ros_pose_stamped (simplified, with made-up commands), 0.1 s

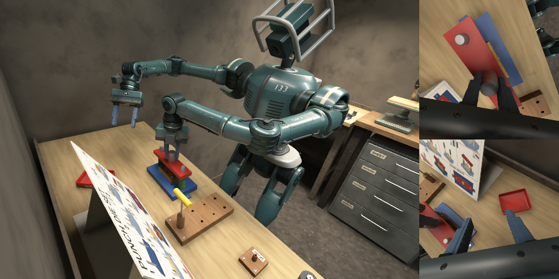R 579 -256 212, 41 48 -78, 76 -65 0, 58. L 468 -102 120, 0 0 -100, -72 69 0, 27. Base. Camera 832 463 594, -60 -62 -50, -76 64 11
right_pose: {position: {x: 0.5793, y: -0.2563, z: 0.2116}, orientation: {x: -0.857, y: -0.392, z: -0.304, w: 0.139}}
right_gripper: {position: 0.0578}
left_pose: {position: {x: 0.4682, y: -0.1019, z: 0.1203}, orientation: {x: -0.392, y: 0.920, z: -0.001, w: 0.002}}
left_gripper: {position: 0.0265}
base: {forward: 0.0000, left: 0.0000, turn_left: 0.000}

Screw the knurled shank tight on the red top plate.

right_pose: {position: {x: 0.5795, y: -0.2560, z: 0.2119}, orientation: {x: -0.857, y: -0.392, z: -0.304, w: 0.139}}
left_pose: {position: {x: 0.4682, y: -0.1019, z: 0.1203}, orientation: {x: -0.158, y: 0.987, z: -0.001, w: 0.006}}
left_gripper: {position: 0.0004}
